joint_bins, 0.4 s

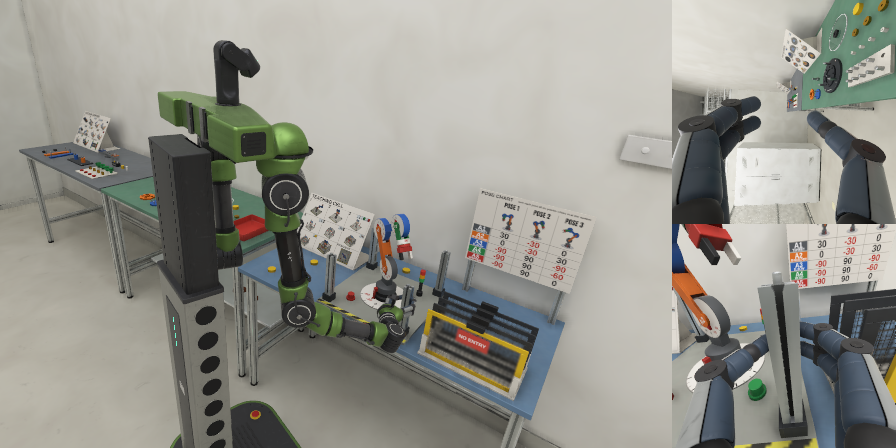R joints 27 1 70 93 -83 -19, 594 -258 956, 97 25 0, 25 -97 0, 22, tips 0 -20 144, 12 19 146, -12 19 146. L joints 77 -17 140 0 -77 0, 180 660 1176, 22 97 -7, -2 -7 -100, 49, tips 0 34 146, 12 -33 146, -12 -32 146. Torso joints 734. Base. Camera -441 -1098 1842, 57 71 -41, 80 -60 6

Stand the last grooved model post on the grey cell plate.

128 128 129 128 128 128 45 128 104 139 128 151 138 128 151 138 128 128 128 128 128 128 100 128 128 128 128 128 128 128 128 128 128 128 128 128
